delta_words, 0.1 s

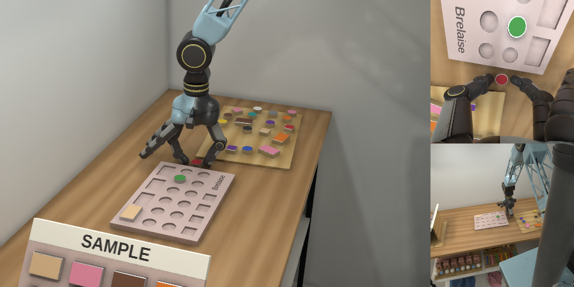R -30 668 1224, 1 100 0, -98 1 18, 33, tips 0 -29 176, 30 125 157, 0 27 178, -30 125 156. Camera 694, 1 46 89, 100 -3 0

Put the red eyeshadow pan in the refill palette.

R down 3 tipaway 0 open 1t500499500i500500499m500500500r500499500
